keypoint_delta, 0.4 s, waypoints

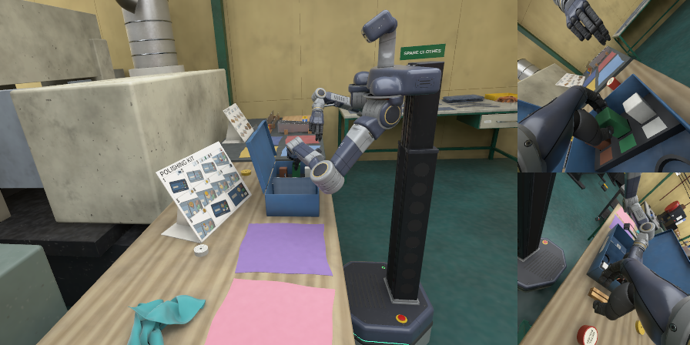R 294 411 1572, -9 100 2, -18 0 -98, 37, tips 15 20 124, 24 73 125, 6 73 125, -10 40 66, -21 39 59. L 154 509 1421, -8 92 38, -18 36 -91, 26, tips 15 -25 124, 24 -66 125, 6 -66 125, -11 -43 56, -22 -42 51. Base. Camera 603, -3 35 94, 100 8 0

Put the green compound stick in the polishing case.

R500500500501500504499500495t501500500i500500500m500500500r500500500l499500499 L501503498504494514498505487t502483495i499508498m500507497r500501500l501501500 B500500500
